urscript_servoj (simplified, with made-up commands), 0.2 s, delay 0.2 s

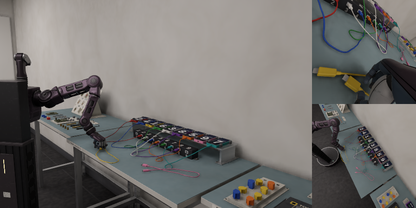R joints 139 59 105 132 -19 -55 -143, 49 -514 7, 0 0 -100, -3 -100 0, 8, tips 14 24 91, 15 54 92, 5 36 62, -8 34 55, -18 33 50. Torso joints 646. Base. Camera -1450 -1116 569, 97 16 -17, 17 -99 1
servoj([2.4243, 1.0247, 1.8360, 2.3090, -0.3362, -0.9677, -2.5030])
rq_move(229)
set_thumb([0.014, 0.024, 0.091])
set_index([0.015, 0.054, 0.092])
set_middle([0.005, 0.036, 0.062])
set_ring([-0.008, 0.034, 0.055])
set_little([-0.018, 0.033, 0.050])
set_torso([0.646])
set_base([0.000, 0.000, 0.0000])

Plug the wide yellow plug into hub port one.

servoj([2.4114, 1.0532, 1.8663, 2.2917, -0.3118, -0.9745, -2.5260])
rq_move(230)
set_index([0.014, 0.054, 0.092])
set_little([-0.018, 0.033, 0.049])
set_base([0.000, 0.000, 0.0001])
